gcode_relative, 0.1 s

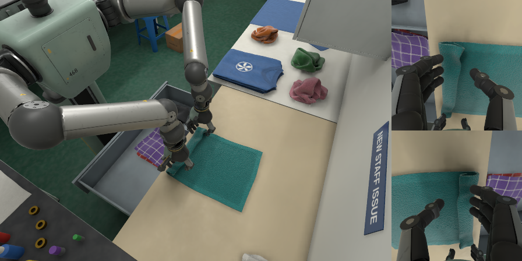R 561 -73 842, -2 2 -100, -100 0 2, 45, tips 0 -32 145, 23 31 147, 0 31 147, -23 31 147. L 557 111 842, -3 -2 -100, 100 0 -3, 47, tips 0 33 145, 23 -32 147, 0 -31 147, -23 -31 147. Base. Camera 832 -357 1592, -32 49 -81, 87 49 -4

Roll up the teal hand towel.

T1 G91 G1 X-1.1 Y1.4 Z-0.9 A-0.1 B-0.4 C0.0 S51.8
T1 M100 (thumb) 0.0 -3.4 0.0
T1 M100 (index) 0.0 3.8 0.0
T1 M100 (middle) 0.0 3.4 0.0
T1 M100 (ring) 0.0 3.6 0.0
T2 G91 G1 X-0.2 Y-1.7 Z0.1 A0.0 B-0.4 C-0.1 S54.3
T2 M100 (thumb) 0.0 3.6 0.0
T2 M100 (index) 0.0 -2.6 0.0
T2 M100 (middle) 0.0 -3.4 0.0
T2 M100 (ring) 0.0 -3.5 0.0
